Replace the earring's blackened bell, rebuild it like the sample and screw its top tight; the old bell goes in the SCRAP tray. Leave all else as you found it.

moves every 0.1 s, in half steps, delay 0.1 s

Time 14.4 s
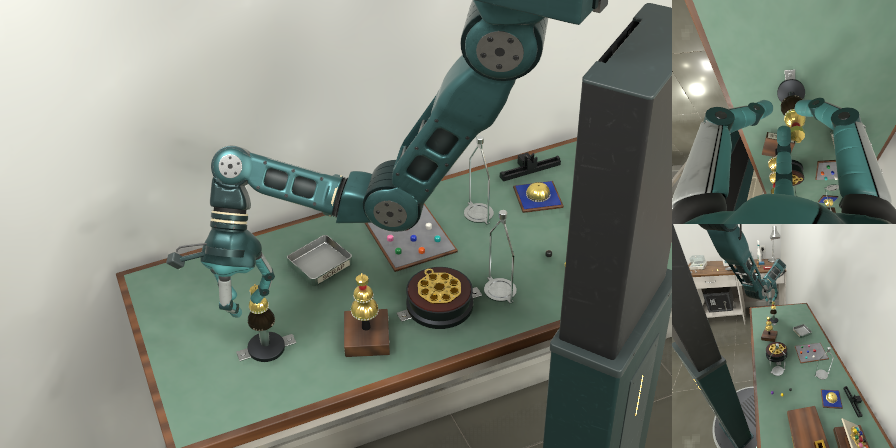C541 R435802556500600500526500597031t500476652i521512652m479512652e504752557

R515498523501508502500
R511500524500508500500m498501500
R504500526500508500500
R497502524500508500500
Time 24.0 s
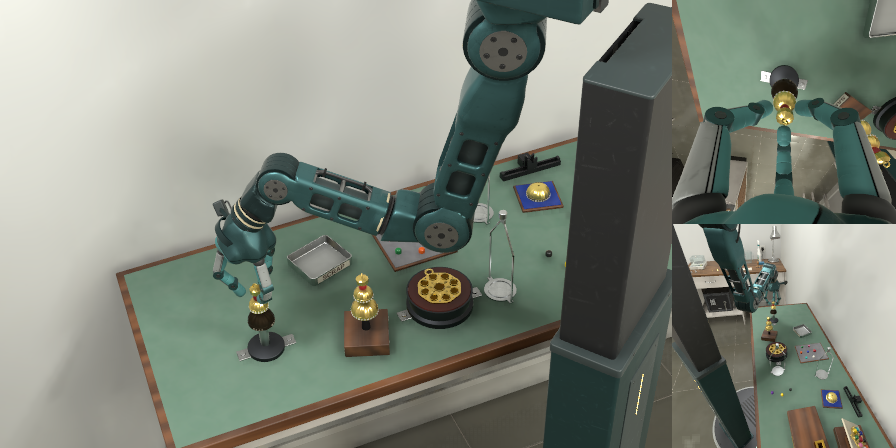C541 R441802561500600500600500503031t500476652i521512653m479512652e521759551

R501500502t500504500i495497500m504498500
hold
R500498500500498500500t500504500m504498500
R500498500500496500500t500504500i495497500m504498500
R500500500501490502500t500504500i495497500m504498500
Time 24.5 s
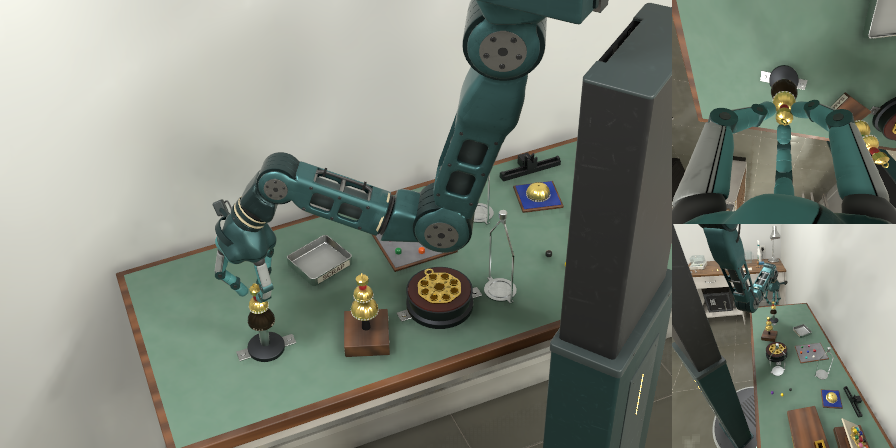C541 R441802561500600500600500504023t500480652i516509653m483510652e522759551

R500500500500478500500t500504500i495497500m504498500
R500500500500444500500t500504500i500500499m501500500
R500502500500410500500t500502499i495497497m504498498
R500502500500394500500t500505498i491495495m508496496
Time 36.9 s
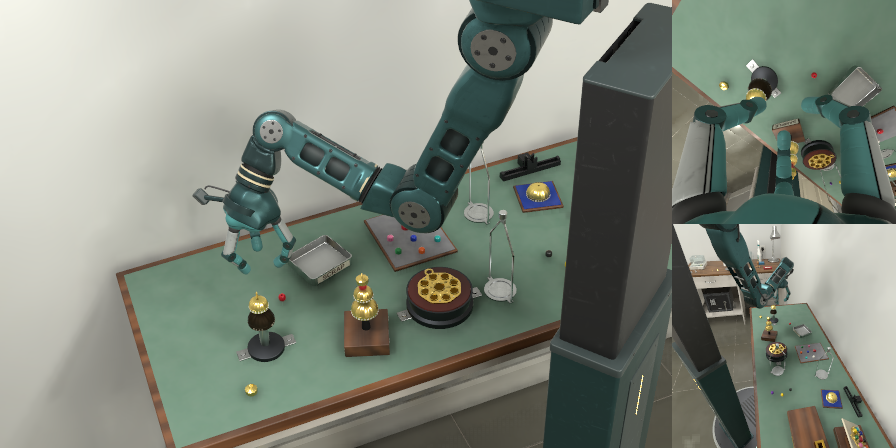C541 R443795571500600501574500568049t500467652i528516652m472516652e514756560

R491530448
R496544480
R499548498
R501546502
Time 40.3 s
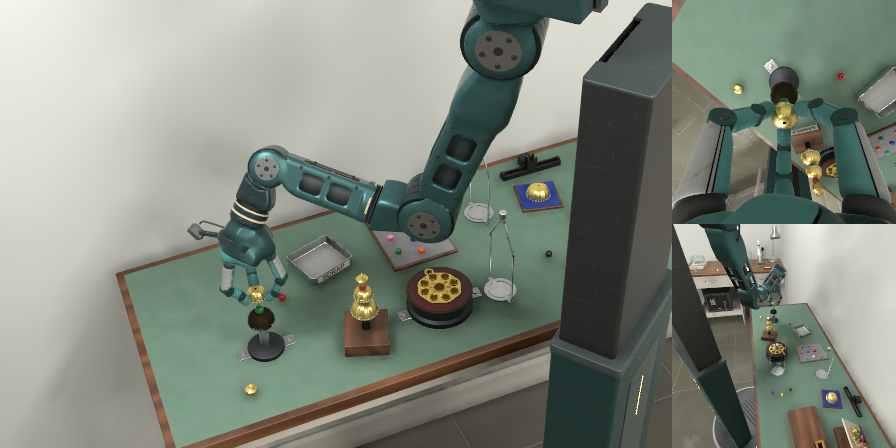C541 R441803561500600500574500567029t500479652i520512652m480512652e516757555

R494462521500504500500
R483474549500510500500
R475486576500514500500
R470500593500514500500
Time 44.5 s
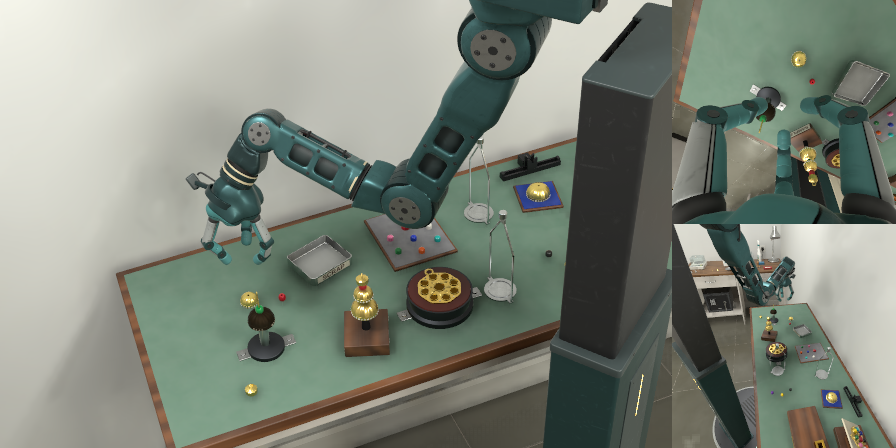C541 R436795578499600500590501543046t500469652i527516652m473516652e512755559

R518528436
R509540468
R503548491
R500550500
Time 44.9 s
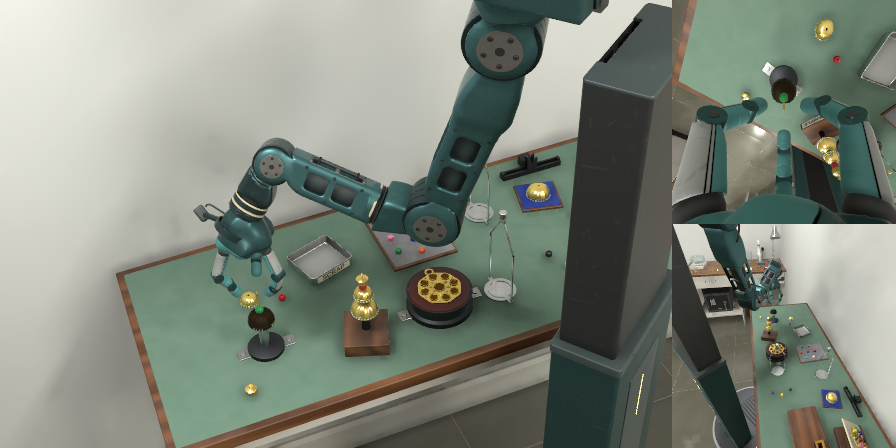C541 R441800562500600501589500545046t500469652i527516652m473516652e518758553

R500548500
R500542500
R500534500
R500518500
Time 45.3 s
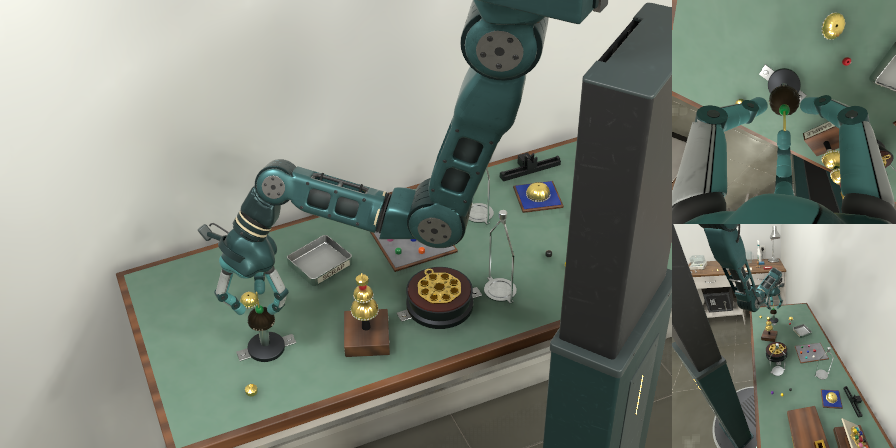C541 R441810561500600500589500545046t500469652i527516652m473516652e520759553

hold
R500500500
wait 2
R500500500500498500500t500505500i496498500m504498500
hold
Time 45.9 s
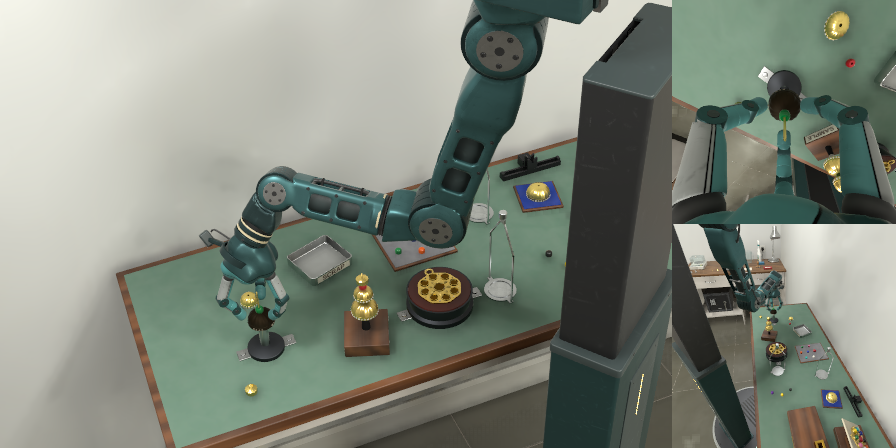C541 R441813561500600500589500545046t500469652i527516652m473516652e520759553

Rt500505500i496498500m504498500
Rt500505500i496498500m504498500
Rt500505500i496498500m504498500
Rt500505500i496498500m504498500
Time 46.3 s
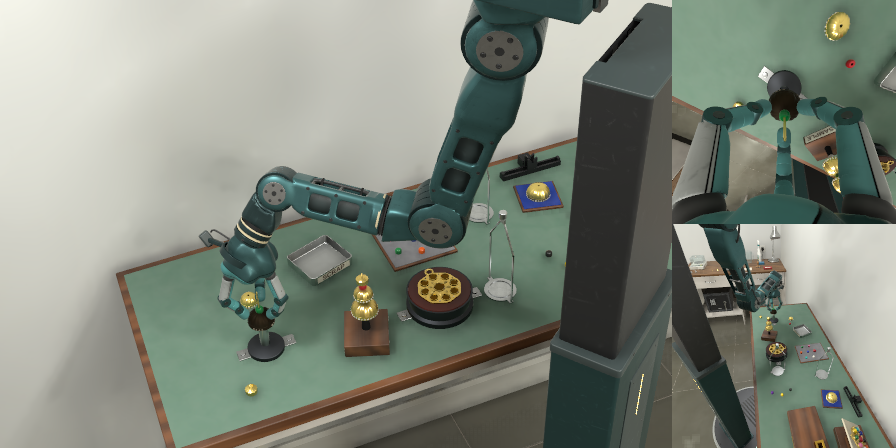C541 R441813562500600500589500546035t500475652i523513652m477513652e520759553

Rt500505500i496498500m504498500
Rt500505500i496498500m504498500
Rt500505500i496498500m504498500
Rt500505500i496498500m504498500
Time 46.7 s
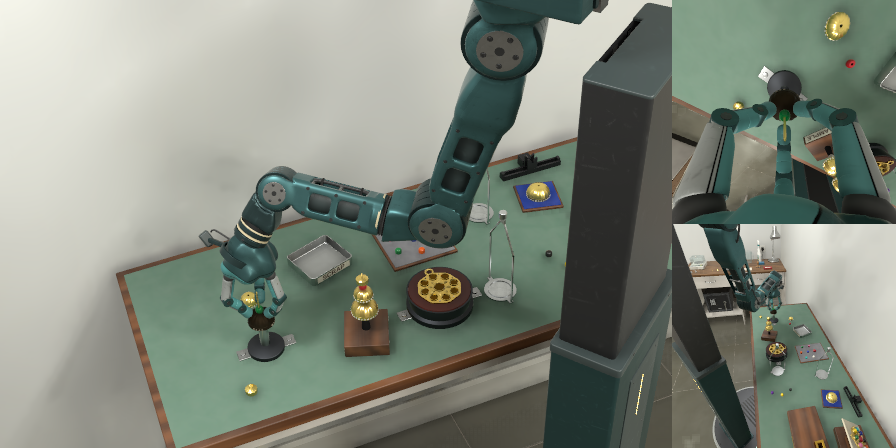C541 R441813561500600500589500546024t500481652i518511652m482511652e520759553

Rt500505500i496498500m504498500
Rt500505500i496498500m504498500
Rt500505500i496498500m504498500
Rt500505500i496498500m504497500
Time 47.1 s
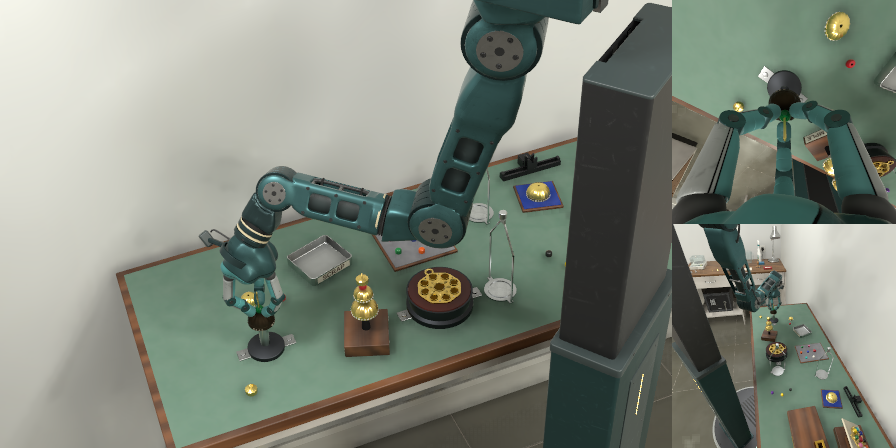C541 R441813562500600500589500546015t500486653i515508652m485508652e520759553

Rt500500499i496497500m501500500
Rt500503498i496498498m504498498
Rt500506497i493496496m507496496
Rt500506498i495497497m506496497
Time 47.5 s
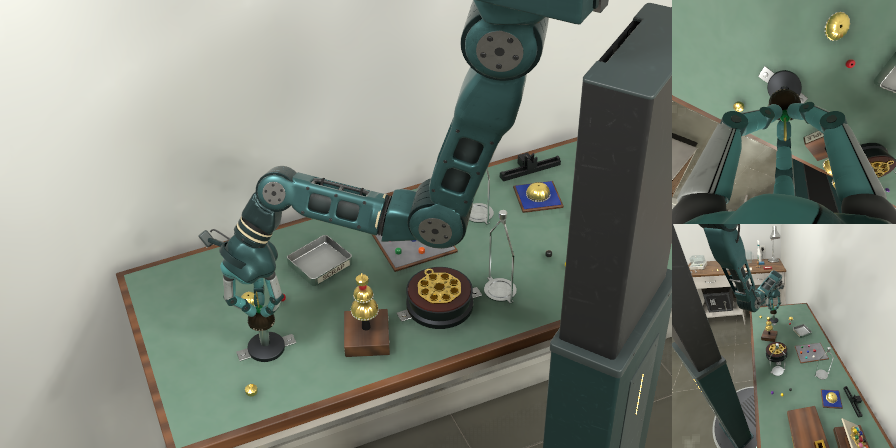C541 R441813561500600500589500546011t500488653i512507653m487508653e520759553

R500494500t500504498i497498497m504497497
R500484500i497498498
R501472502m504497498
R501464502
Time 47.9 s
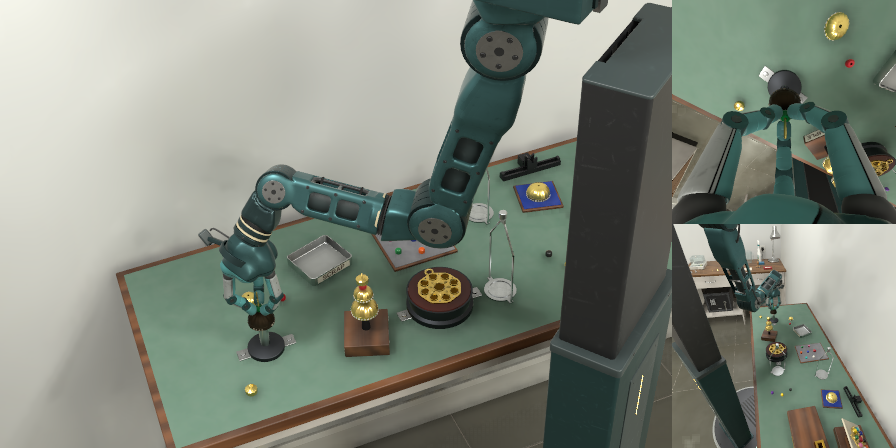C541 R441811561500600500589500546010t500489652i512507652m488507652e520759553

R500460500
R500460500
R501460502
R498460499i495497498
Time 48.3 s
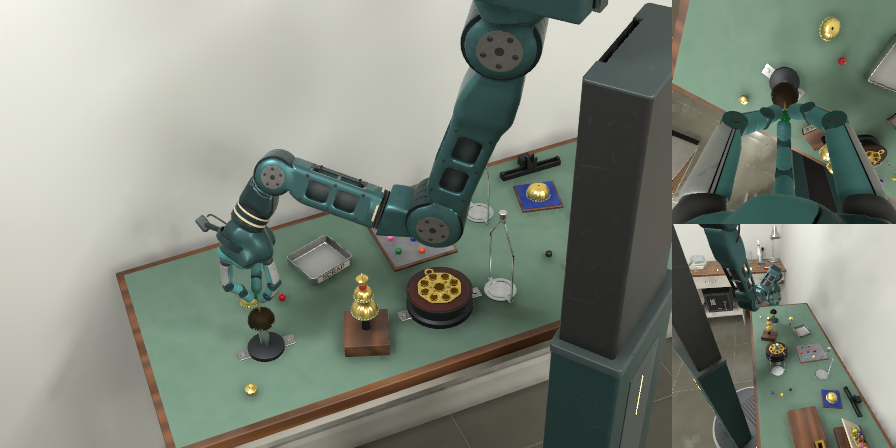C541 R441803561500600500589500546010t500489652i512507652m488507652e519758553

R482464482500496500500t500504498
R464472463500492500500m505497497
R445486443500490500500
R433504430500488500500
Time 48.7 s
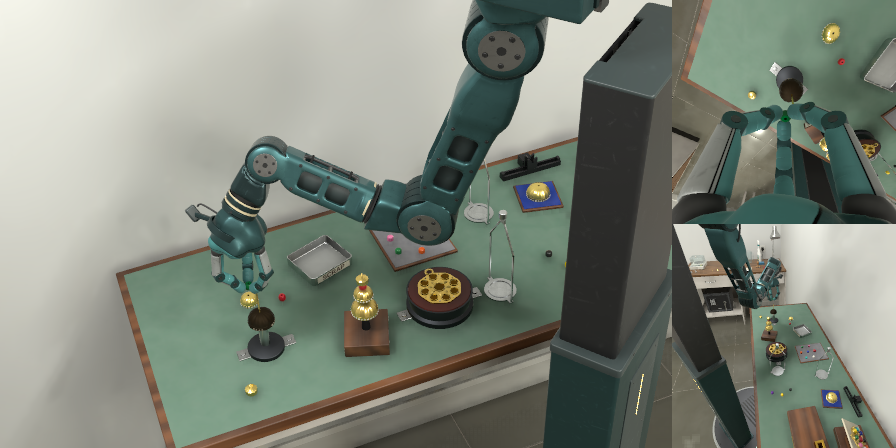C541 R437796558500600500588500548010t500489652i512507652m487507652e514757553

R437536436500486500500
R449566451500484500500i494496497
R470588469498486501500t500505498m506496497
R488600487499486502500m506496497
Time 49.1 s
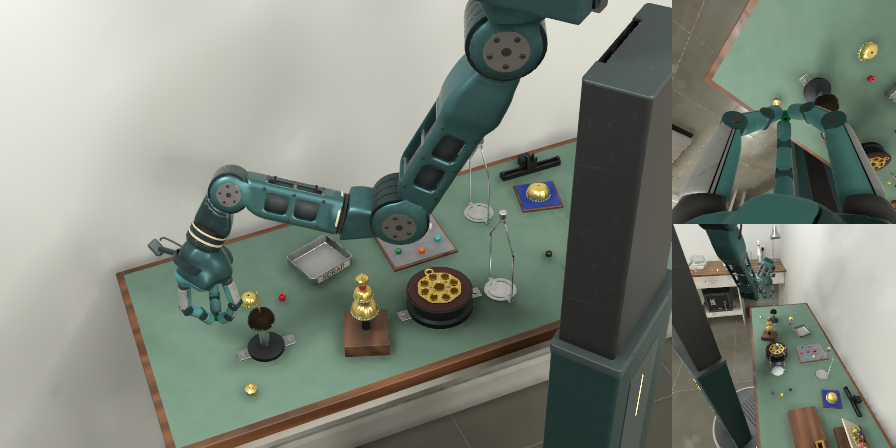C541 R424802545501600501582499557010t500489652i512507652m488507652e504753550

R497604497499488502500m506496497
R500598500499490502500m506496497
R501582502501492502500
R501564502501492502500
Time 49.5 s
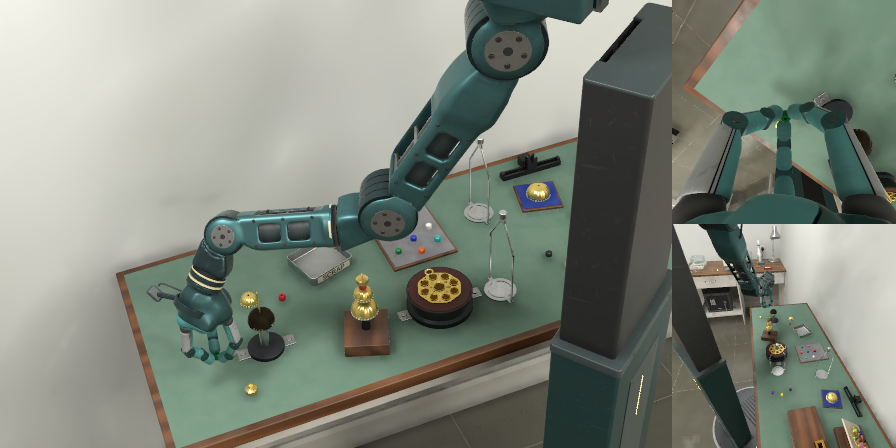C541 R422824543501600500577500564009t500489652i512507652m488507652e499750550

R500544500
R500528500
R502520501
R501514502
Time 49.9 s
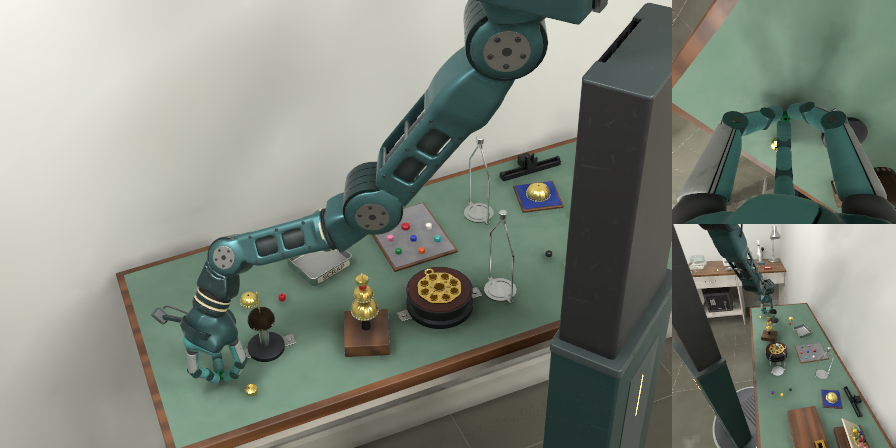C541 R422834543500600500574500567009t500489652i512507652m488507652e494747550

R501510502
hold
hold
Rt500503498i495497497m504497498
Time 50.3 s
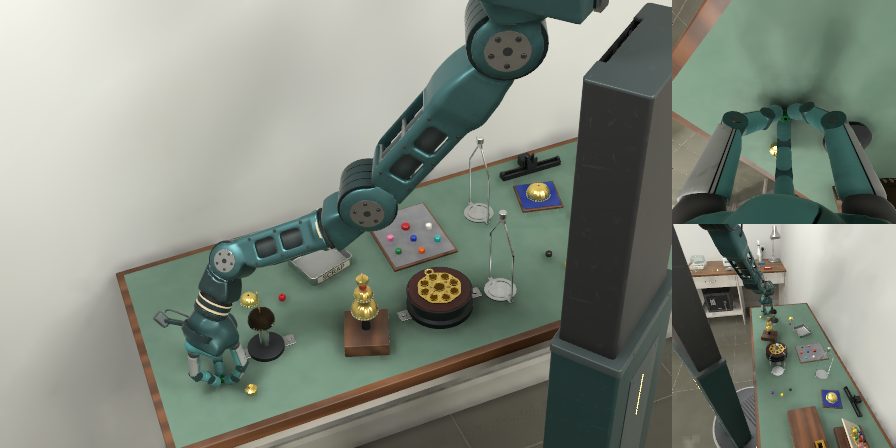C541 R422836543500600500574500567009t500489652i512507652m488507652e493746551

Rt500501499i498499499m501499499
Rt500499500i501500500m499500500
Rt500499500i501501500m499501500
R499500498t500498500i502501500m498501500
Rt500497500i503501500m498501500
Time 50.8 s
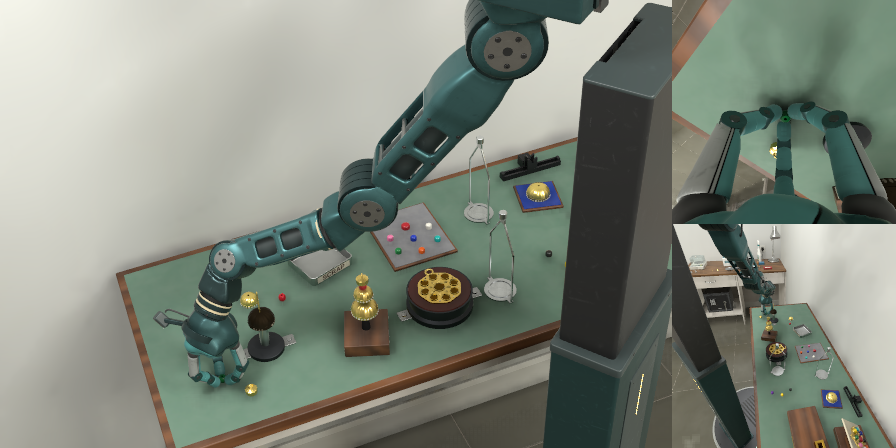C541 R422836543500600500574500567012t500488652i513507652m486508652e493746551

R500498500t500492500i506503500m495503500
R500494500t500486500i510506500m490506500
R500484500t500483500i513508500m486508500
R502468499t500483500i515509500m484509500
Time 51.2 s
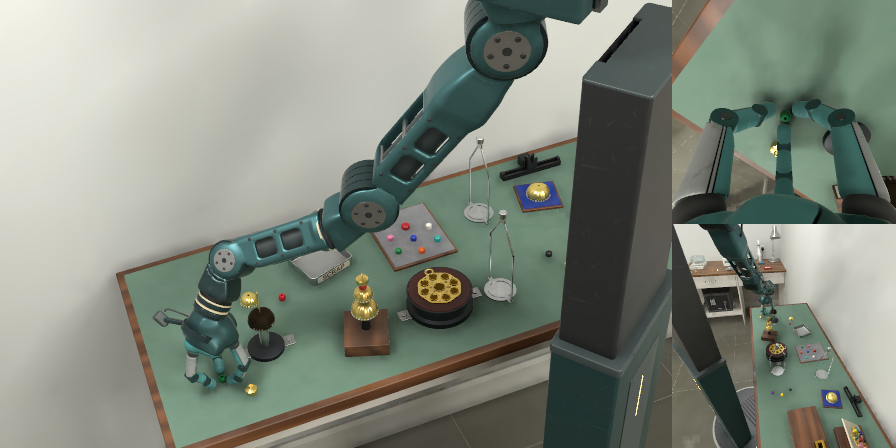C541 R422835543500600500574500567029t500477652i520511652m480511652e493746551

R502444499t500486500i513507500m487508500
R500424500m493504500
R500410500
R501400502
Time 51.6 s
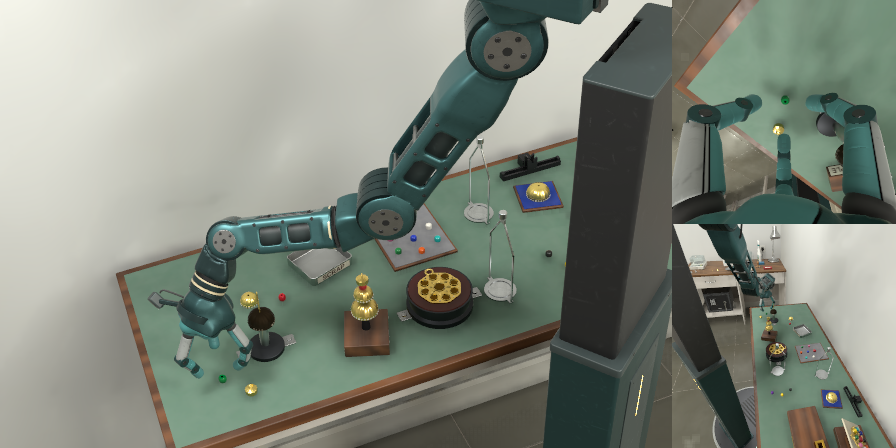C541 R422822543499600500574500567061t500461652i533519652m466520652e500750550

R506396506
R513400517
R534418536
R552440553
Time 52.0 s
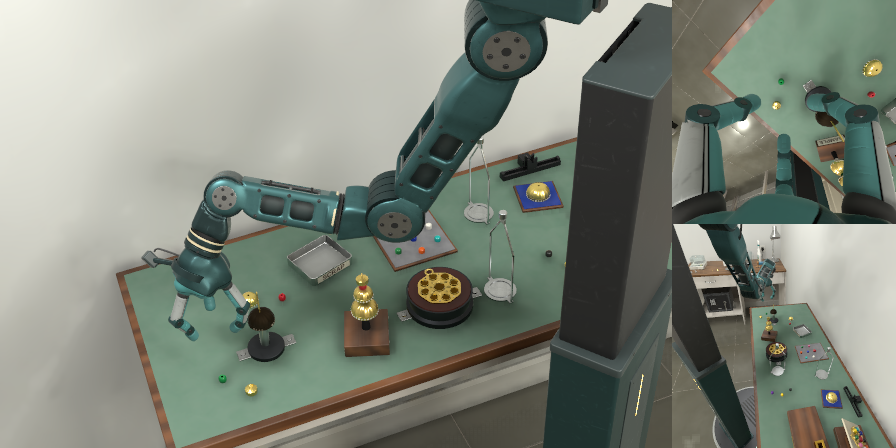C541 R425801545499600500574501567062t500460652i534520652m466520652e503752551

R564468566
R566496568
R551522551
R531540532
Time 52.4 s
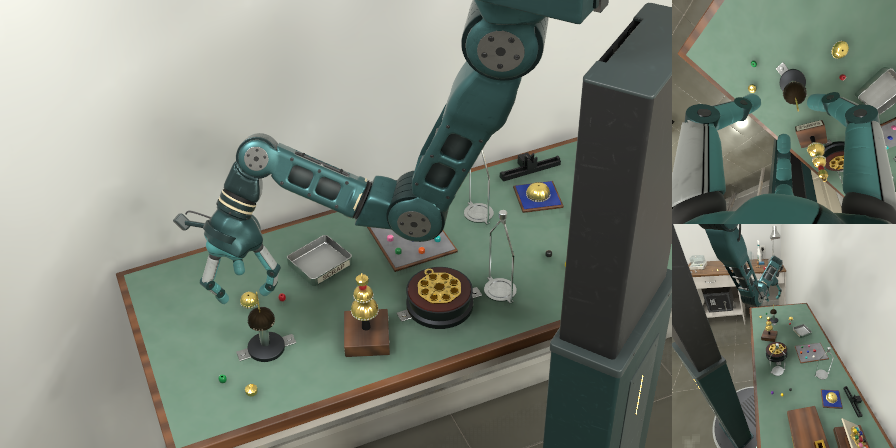C541 R438796559499600500575501567062t500460652i534520652m466520652e512756554

R513548515
R503550503
R500548500
R500548500
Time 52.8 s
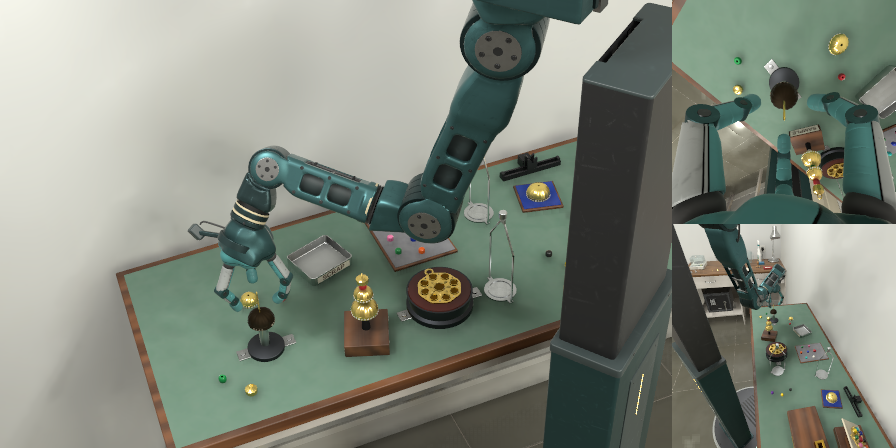C541 R441806562500600500574500567062t500460652i534520652m466520652e517757555

R500548500
R500546500
R500540500
R500532500
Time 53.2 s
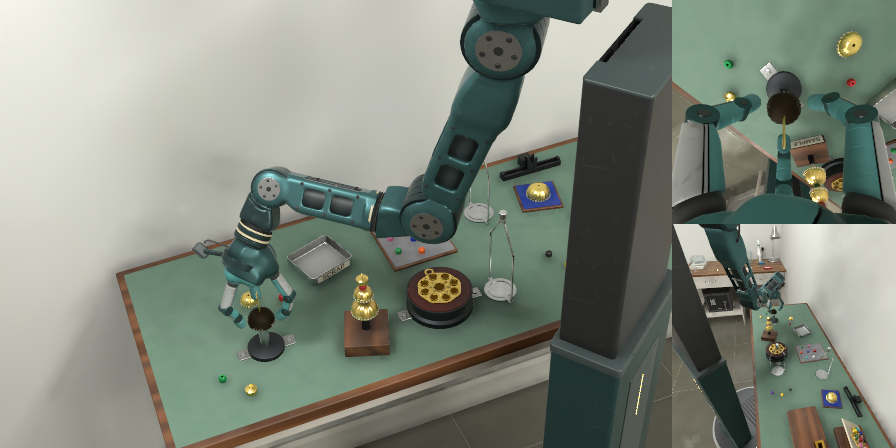C541 R441816562500600500574500567062t500460652i534520652m466520652e517758555

R500518500
R500506500
hold
hold
hold
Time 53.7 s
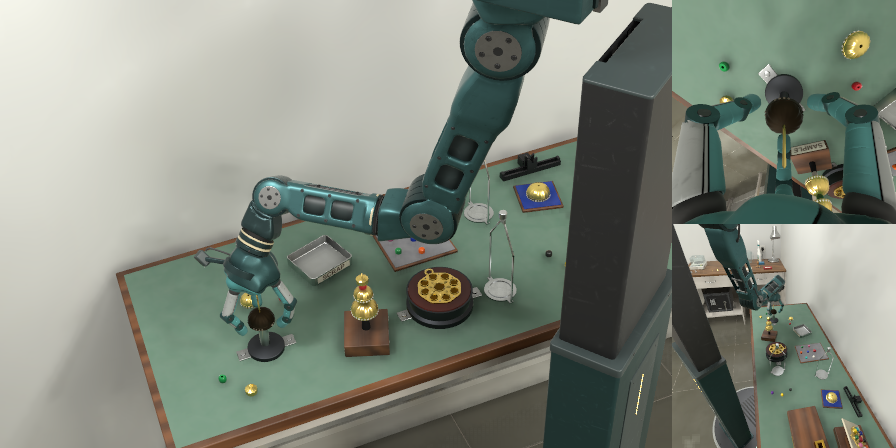C541 R441819562500600500574500567062t500460652i534520652m466520652e517758555

Rt500504500i496498500m504498500
hold
Rt500504500m504498500
Rt500504500i496498500m504498500
Rt500504500i496498500m504498500
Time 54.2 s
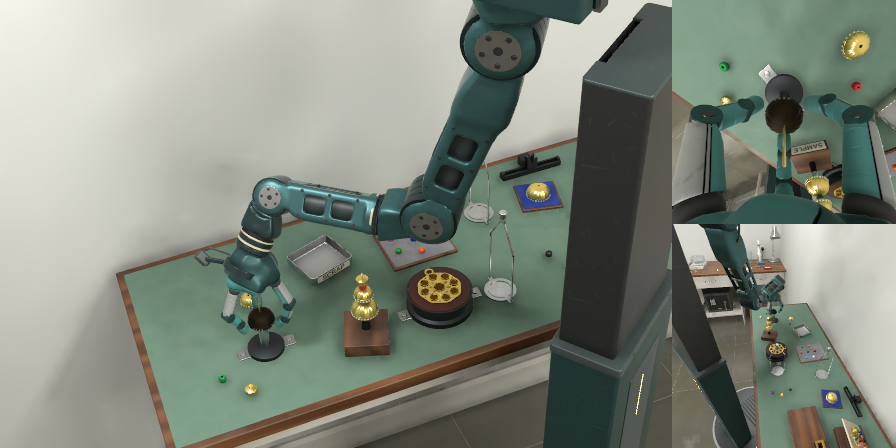C541 R441819562500600500574500567054t500465652i531518652m470517652e517758555

Rt500504500i496498500m504498500
Rt500504500i496498500m504498500
Rt500504500i496498500m504498500
Rt500504500i499500500m499500500
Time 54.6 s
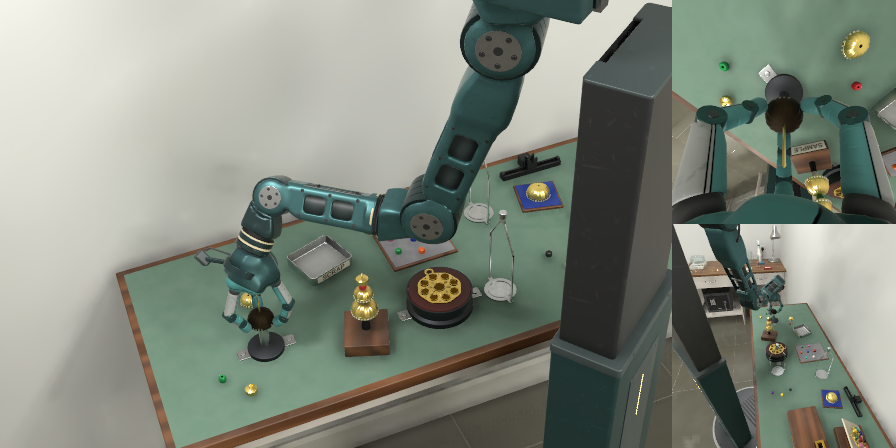C541 R441819562500600500574500567045t500470652i527516652m473516652e517758555

Rt500501500i498499500m502499500
Rt500504499i494496498m507496498
Rt500507497i489494496m512493495
Rt500509497i488493495m513493495
R498500499
hold
R498498501
R498492501
R498482501
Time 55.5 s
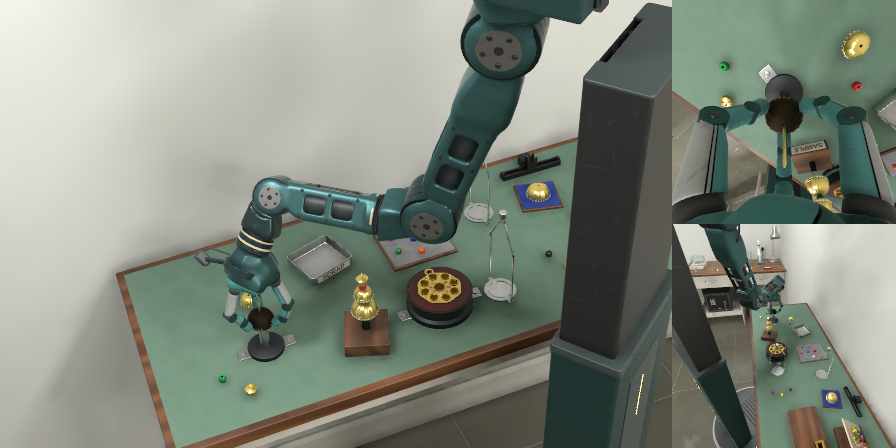C541 R441819562500600500574500567042t500471652i526515652m474515652e517758555

R500472500
R500464500
R498460499
R498458499
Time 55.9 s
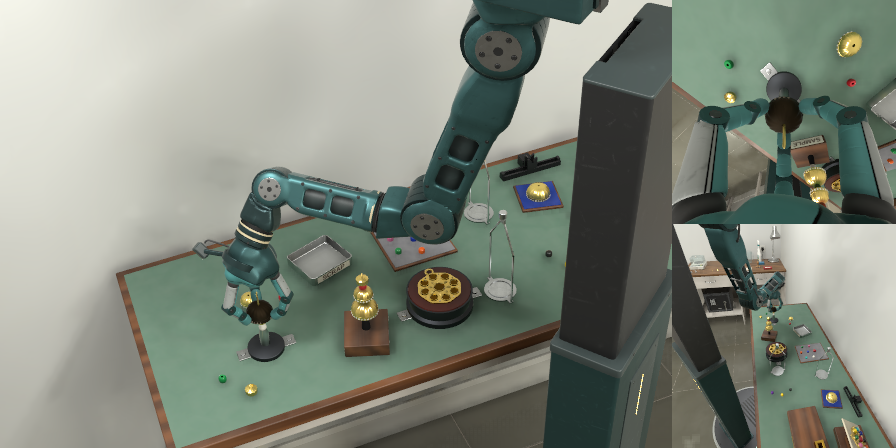C541 R441814562500600500574500567042t500471652i525515652m474515652e518758554

R498458501
R498458501
R498458501
R498456501
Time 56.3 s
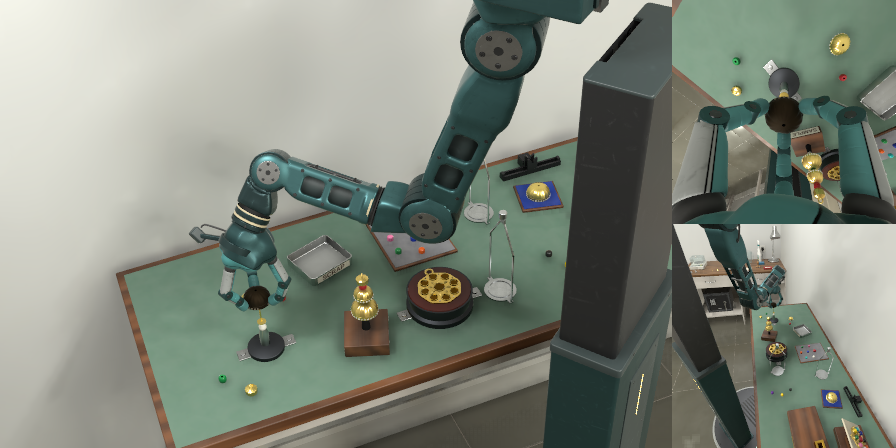C541 R441805562500600500574500567042t500471652i525515652m474515652e517757555

R501450502502500501500
R507448508507498502500
R522456537510496505500
R538470570512494507500
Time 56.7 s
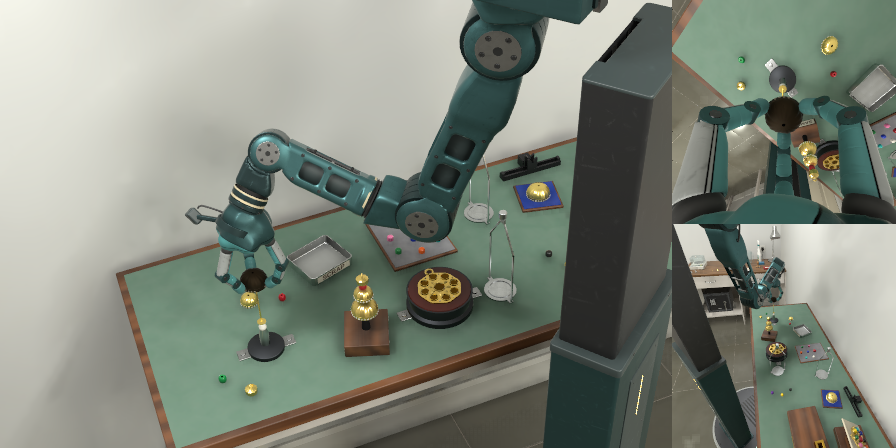C541 R441796562499600502574500567042t500471652i525515652m475515652e516757555

R550484589512494507500
R554494595512494507500
R554500596513494509500
R552500595515494508500
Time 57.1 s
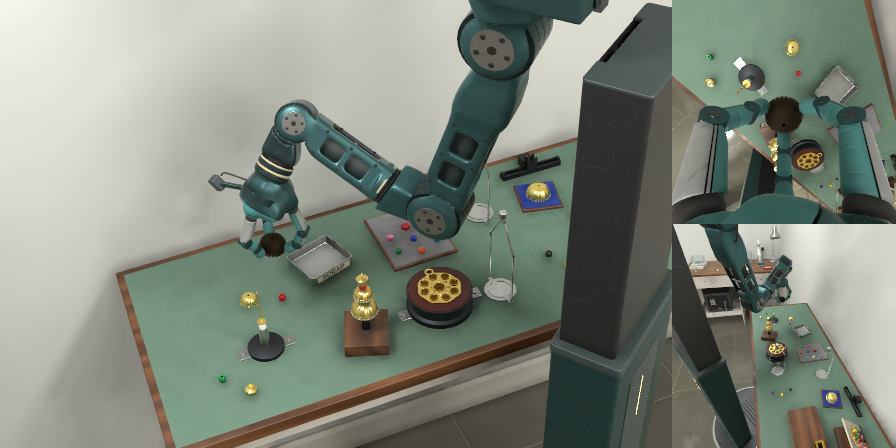C541 R451790580492599511571498570042t500471652i525515652m475515652e522758558

R551502593514496506500
R551510591514496506500
R549528587515494508500
R545548578517492509500
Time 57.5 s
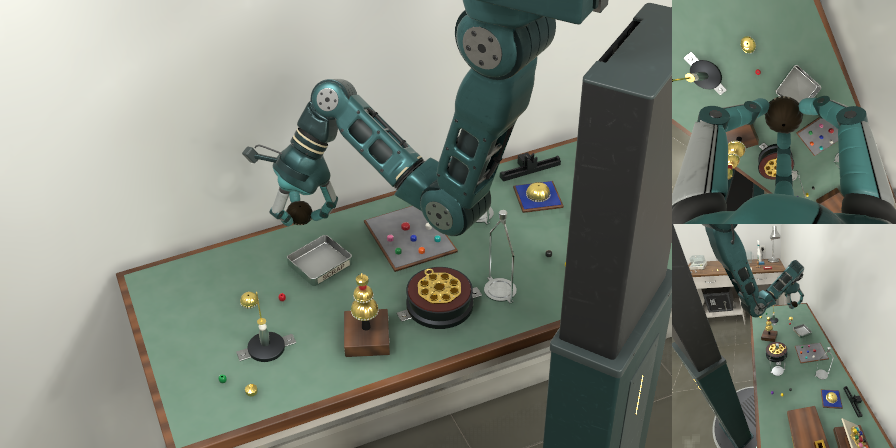C541 R462791601485597521569495573042t500471652i525515652m475515652e527759561

R530574551517494507500
R514592525515494508500
R504596507512496507500
R502584499512496505500
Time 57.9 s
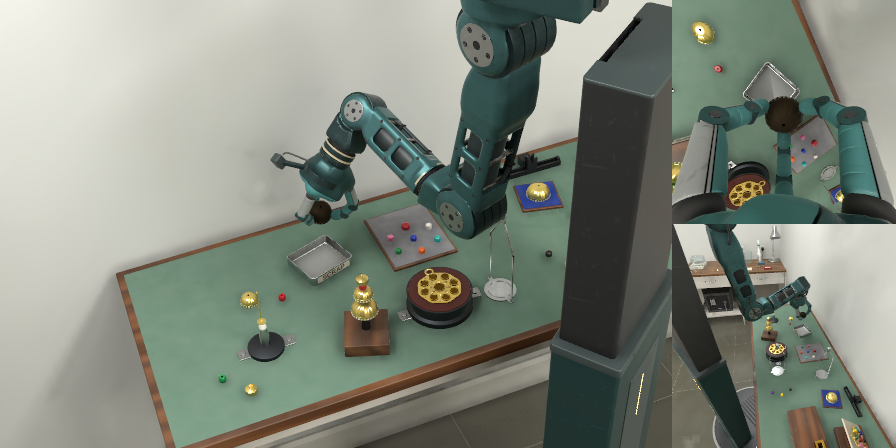C541 R468806613478593530565491575042t500471652i525515652m475515652e533761558

R499562498
R499542498
R500520500
R500506500
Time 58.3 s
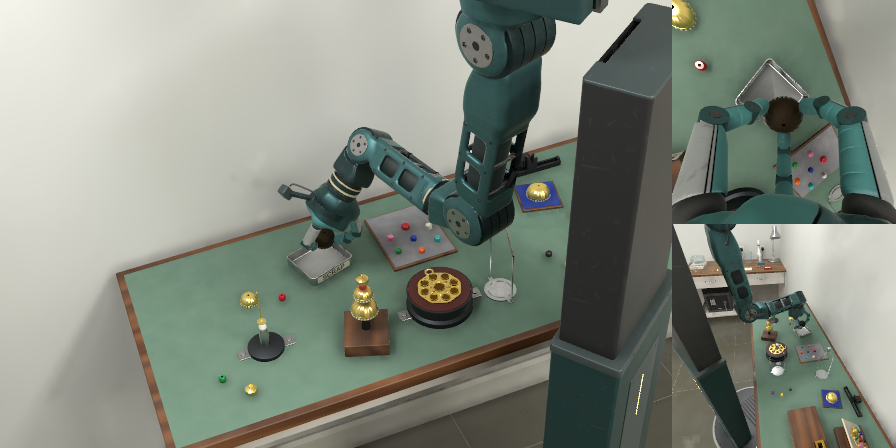C541 R468820613475591534564489576042t500471652i525515652m475515652e535761556

hold
hold
hold
R492508507
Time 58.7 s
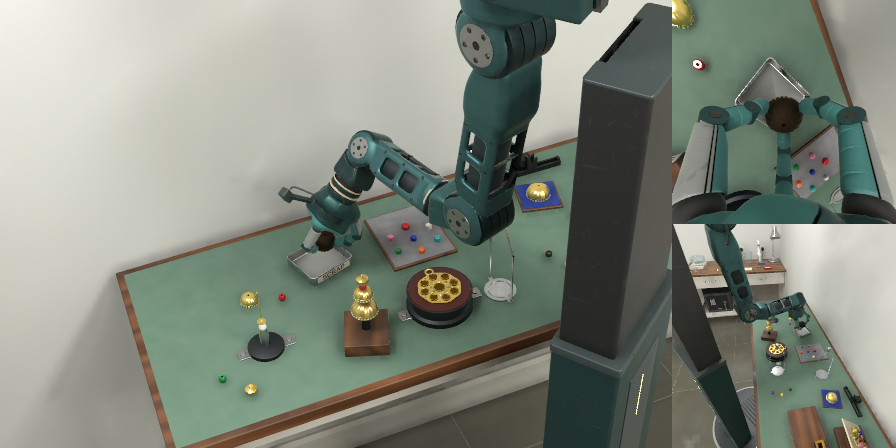C541 R468821613475591534564489576042t500471652i525515652m475515652e535761556

R483520513500498500500
R478532517500496500500
R480538517500496500500
R488538510
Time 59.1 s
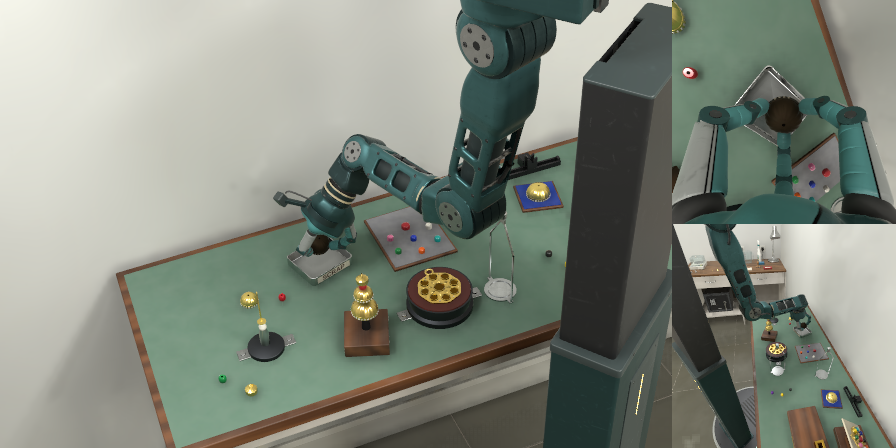C541 R465826616475591534563489577042t500471652i525515652m475515652e533760559

R497534503
R500524500
R502516499
R502510499
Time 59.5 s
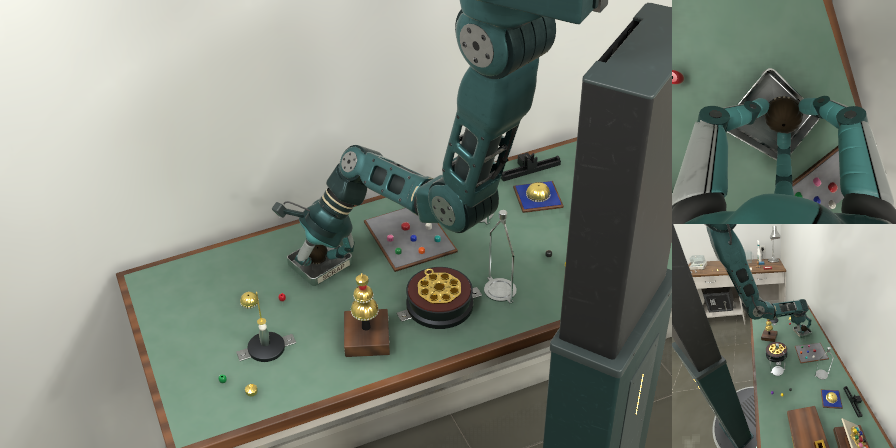C541 R464832617475591534562489577042t500471652i525515652m475515652e530760562

R500504500
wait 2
Rt500507497i492496497m508495497
Rt500502499i497499499m503498499
Rt500499500i501500500m499500500
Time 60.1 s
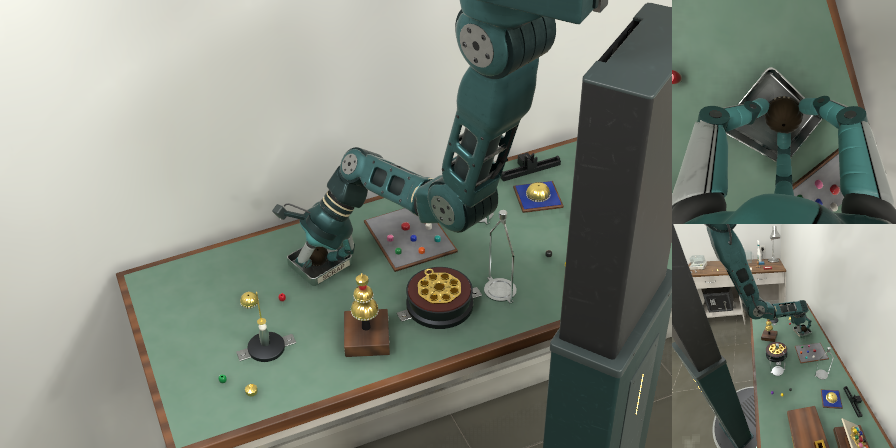C541 R464833617475591534562489577042t500471652i525515652m475515652e530759562

Rt500499500i501501500m499501500
Rt500498500i502501500m498501500
Rt500498500i502501500m498501500
R500498500t500495500i504502500m495503500
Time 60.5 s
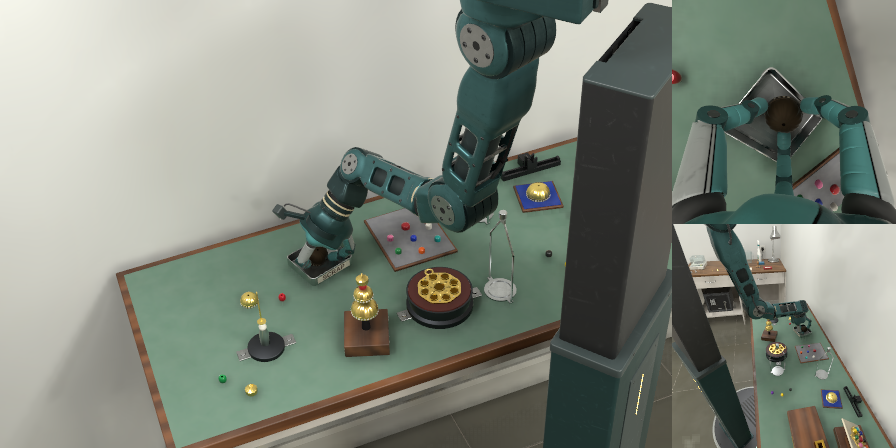C541 R464833617475591534562489577045t500469652i527516652m473515652e530759562

R500494500
R500480500i503502500
R500466500t500498500
R500446500501504504500
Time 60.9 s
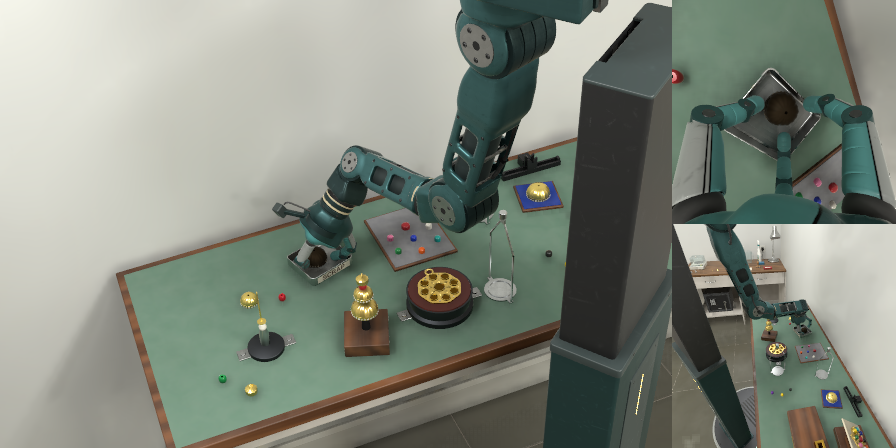C541 R464831617475591534562489577055t500464652i530518652m469518652e530760562

R500428500500512506500
R500410500501520510500
R499400498502524514500
R501392498505528515500
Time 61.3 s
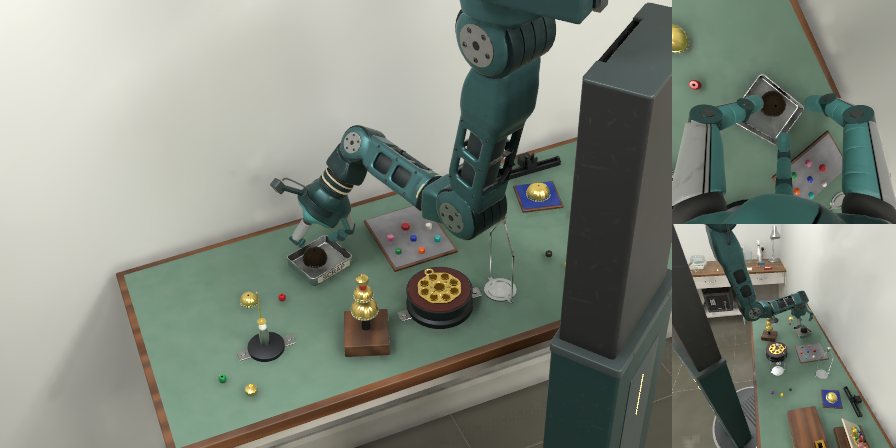C541 R464819617474590535567491574056t500463652i531518652m468518652e534761558

R500390500505530515500
R502392501503530516500
R506394505503530518500
R516404510503530518500
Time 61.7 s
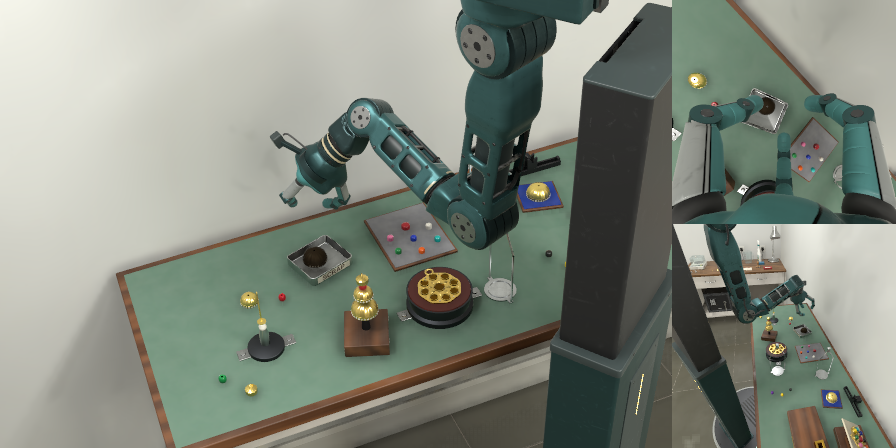C541 R464793617472585544583499556057t500463652i531518652m468518652e537761553

R531420518503532518500
R555442531505532517500
R576462544505532517500
R588482551503530516500
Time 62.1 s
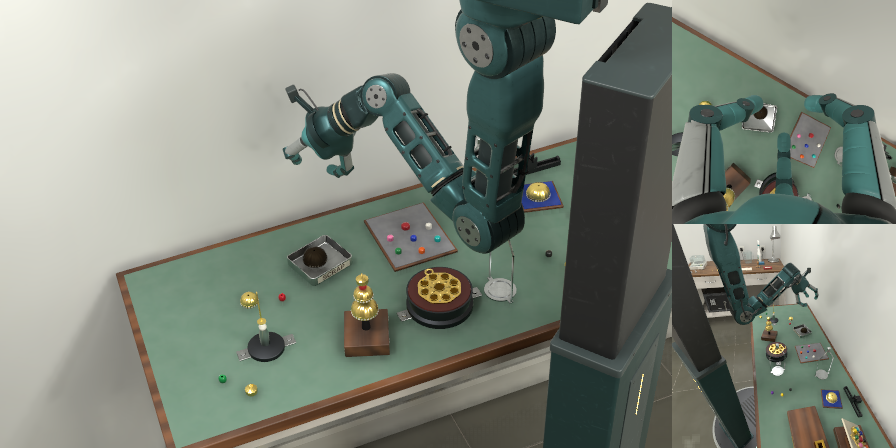C541 R471775621472580553593509535057t500463652i531518652m468518652e540762551

R593496553503530516500
R597502550505530515500
R598502548504528513500
R599500545504528513500
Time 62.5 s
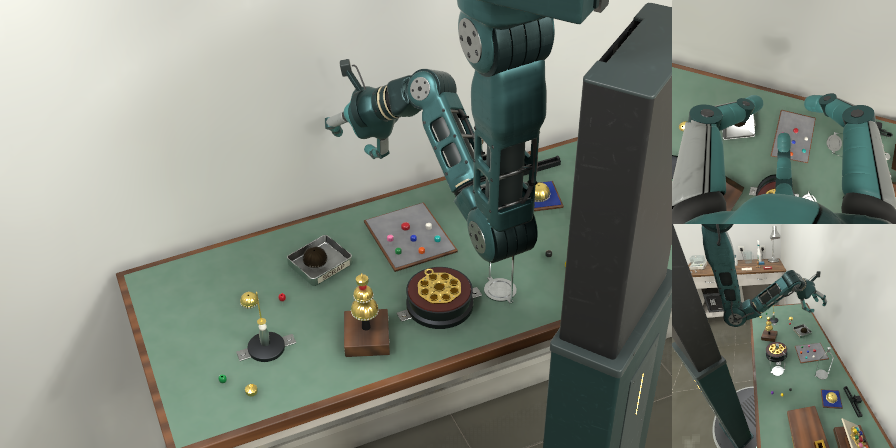C541 R491773632475576561597521514057t500463652i531518652m468518652e543762544

R601500543504530513500
R600502539500530513500
R599502537495530512500
R596500536488532508500
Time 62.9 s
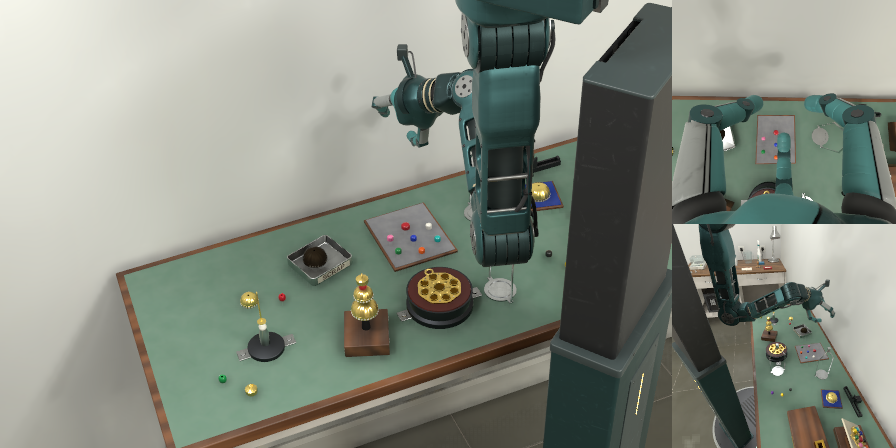C541 R513773641480572566595531494057t500463652i531518652m468518652e542761541

R596498534481532506500
R597498531479532506500
R599500529479532506500
R597500525479530506500
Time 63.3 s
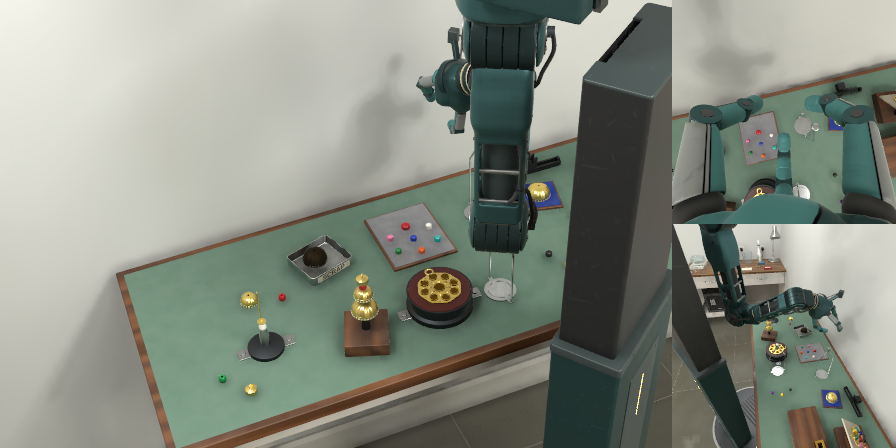C541 R534772649490579561588535468057t500463652i531518652m468518652e543762550

R598498520479532506500
R598498519479532506500
R595502517479532506500
R588512513479532506500
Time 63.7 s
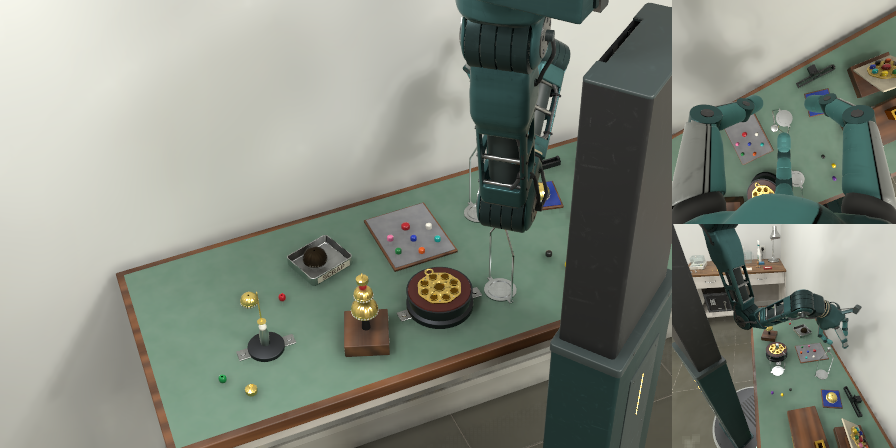C541 R556773653498587549576533444057t500463652i531518652m468518652e548760562

R576526510479530506500
R559542509479530506500
R542554508481530506500
R525570505480530504500
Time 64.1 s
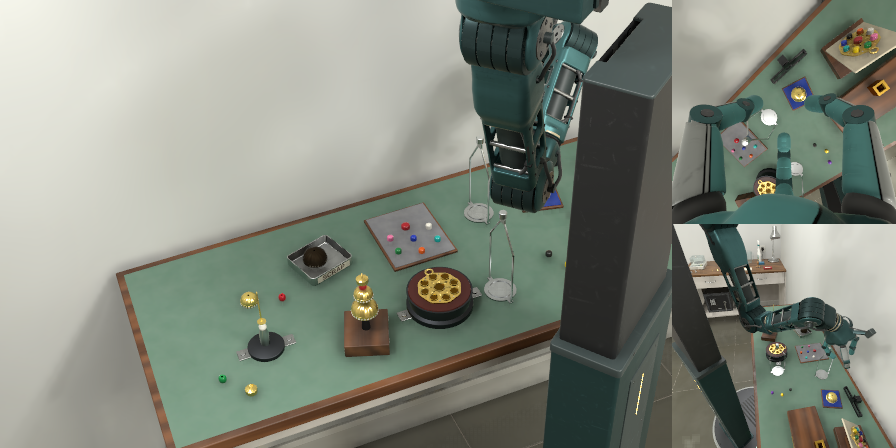C541 R573778655502594534559526423057t500463652i531518652m468518652e554758570

R514580504478530504500
R505592503479532506500
R502598501481532506500
R500602500481530506500
